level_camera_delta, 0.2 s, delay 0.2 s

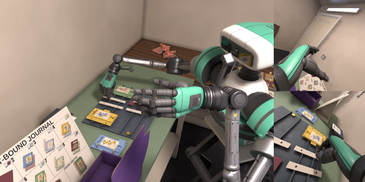R -105 897 1255, -2 100 0, -45 0 -89, 0, tips 16 38 122, 17 54 123, 6 44 71, -10 40 63, -21 40 57. L 51 369 564, -89 11 44, 45 22 86, 96, tips 15 12 123, 21 -106 124, 4 -106 125, -13 -107 122, -28 -104 102. Base. Camera 979, 3 56 83, 100 -6 0

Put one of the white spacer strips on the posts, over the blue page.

R501523498499501499502t499495502i499506502m500500501r500500502l500500502 L500500500
